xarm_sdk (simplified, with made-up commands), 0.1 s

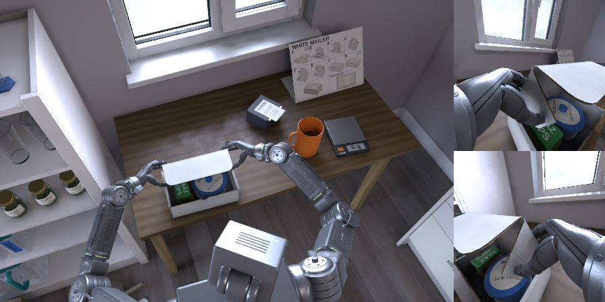R 601 -114 166, -6 80 -60, 95 24 22, 63, tips 12 2 104, 17 77 105, 4 78 105, -10 77 102, -23 77 91. L 598 119 166, -4 -80 -60, -95 21 -22, 63, tips 12 -2 104, 18 -77 105, 4 -78 105, -10 -78 102, -23 -78 90. Base. Camera -112 46 1261, 56 -12 -82, -26 -96 -3
right.set_servo_cartesian([601.2, -113.9, 165.8, 160.2, -50.3, 119.6])
right.set_gripper_position(664)
right.move_thumb(11.8, 1.9, 104.1)
right.move_index(17.3, 77.3, 105.2)
right.move_middle(3.8, 77.6, 104.8)
right.move_ring(-10.2, 77.4, 101.9)
right.move_little(-23.1, 77.3, 90.9)
left.set_servo_cartesian([597.5, 119.0, 166.0, -160.3, -50.2, -117.7])
left.set_gripper_position(668)
left.move_thumb(12.1, -1.9, 104.2)
left.move_index(17.9, -77.5, 104.9)
left.move_middle(3.6, -78.2, 105.3)
left.move_ring(-9.9, -78.2, 102.5)
left.move_little(-22.9, -77.9, 90.2)
base.move(0.0, 0.0, 0.0)

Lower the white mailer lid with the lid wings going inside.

right.set_servo_cartesian([583.4, -114.1, 141.3, 148.1, -45.3, 128.6])
right.set_gripper_position(654)
right.move_thumb(13.8, 1.9, 105.1)
right.move_index(17.2, 76.7, 105.3)
right.move_middle(2.8, 75.6, 105.8)
right.move_ring(-10.3, 77.4, 101.9)
right.move_little(-23.7, 77.9, 91.0)
left.set_servo_cartesian([578.9, 119.5, 140.5, -148.7, -45.3, -126.3])
left.set_gripper_position(648)
left.move_thumb(14.1, -2.1, 105.2)
left.move_index(17.7, -76.6, 105.4)
left.move_middle(3.3, -76.9, 105.4)
left.move_ring(-10.1, -77.1, 102.6)
left.move_little(-22.9, -78.0, 90.2)
base.move(0.1, -0.2, 0.0)
